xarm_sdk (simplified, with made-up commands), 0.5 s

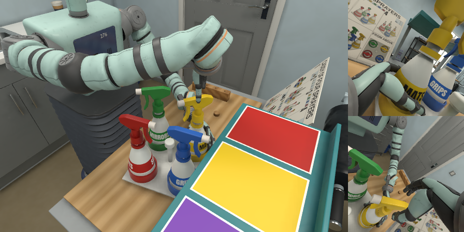R 573 -32 280, 0 0 -100, -40 91 0, 54, tips 13 6 104, 20 73 106, 5 73 105. L 574 -35 73, 20 -95 -24, -98 -21 0, 81, tips 13 11 103, 20 -89 104, 5 -90 105. Base. Camera 793 -462 607, -44 61 -66, 82 57 -2
right.set_servo_cartesian([573.1, -31.9, 280.1, -179.9, 0.1, -156.1])
right.set_gripper_position(574)
right.move_thumb(12.8, 5.9, 104.4)
right.move_index(19.7, 72.8, 105.6)
right.move_middle(5.2, 73.0, 105.4)
left.set_servo_cartesian([573.6, -34.9, 73.0, -179.8, -75.9, -78.0])
left.set_gripper_position(850)
left.move_thumb(12.7, 10.8, 103.0)
left.move_index(19.9, -89.1, 104.3)
left.move_middle(5.4, -89.6, 105.3)
base.move(0.0, 0.0, 0.0)

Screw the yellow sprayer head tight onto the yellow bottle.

right.set_servo_cartesian([570.1, -32.4, 259.4, -179.9, 0.1, -156.1])
right.set_gripper_position(573)
right.move_thumb(12.8, 5.7, 104.4)
right.move_index(19.8, 73.4, 105.5)
right.move_middle(5.2, 73.6, 105.4)
left.set_servo_cartesian([573.8, -39.4, 72.9, -179.8, -75.9, -78.0])
left.set_gripper_position(656)
left.move_thumb(12.7, -6.1, 104.3)
left.move_index(19.9, -83.7, 105.4)
left.move_middle(5.4, -77.3, 105.3)
base.move(-0.1, 0.2, 0.0)
